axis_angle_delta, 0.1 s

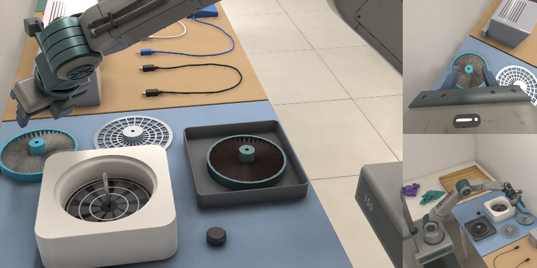R 750 -195 913, 38 -52 -76, -81 -59 0, 56. Camera 581 591 1392, -12 -81 -57, -99 15 0

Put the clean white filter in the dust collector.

position: 0.9 -0.2 -2.0; rotation: -0.38 -0.27 0.89 0.6
